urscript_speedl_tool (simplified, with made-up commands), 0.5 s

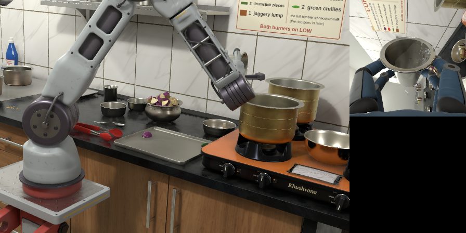R 189 202 1362, 4 -12 99, 14 98 12, 61, tips 18 -38 146, 18 39 146, -18 36 146, -18 -36 146. Camera 509, 2 27 96, 100 -6 0

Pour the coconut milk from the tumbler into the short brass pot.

speedl(in_tool([-0.194, 0.020, 0.133, 0.10, -0.33, -0.51]), a=5)
rq_move(161)
set_thumb([0.000, 0.000, 0.000])
set_index([0.000, 0.000, 0.000])
set_middle([0.000, 0.000, 0.000])
set_ring([0.000, 0.000, 0.000])
